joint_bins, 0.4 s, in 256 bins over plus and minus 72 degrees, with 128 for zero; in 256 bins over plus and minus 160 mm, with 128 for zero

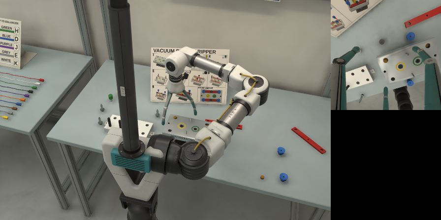R joints 105 30 -94 99 -80 90 31, 485 -25 127, 0 0 -100, -79 -62 0, 175, tips 0 -96 199, 83 48 200, -83 48 200. Torso joints 310. Base. Camera -656 -327 1246, 70 22 -68, 28 -96 -2

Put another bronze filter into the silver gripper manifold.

128 128 127 128 128 127 137 221 128 141 128 117 122 128 138 123 128 128 128 128 128
